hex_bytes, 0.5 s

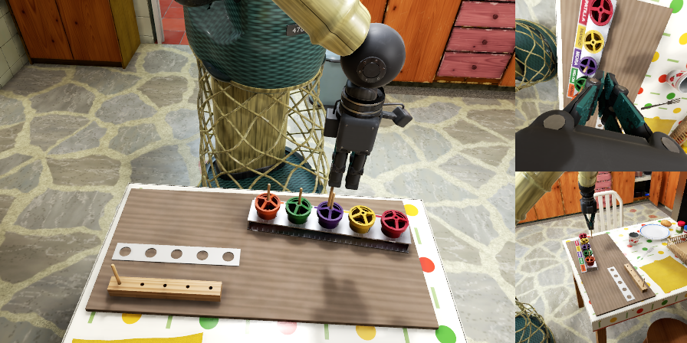R 162 498 523, -1 100 -1, -17 -1 -99, 4. Camera 1401, 1 68 73, 100 -2 0

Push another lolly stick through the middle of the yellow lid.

B60630988800800800FFF
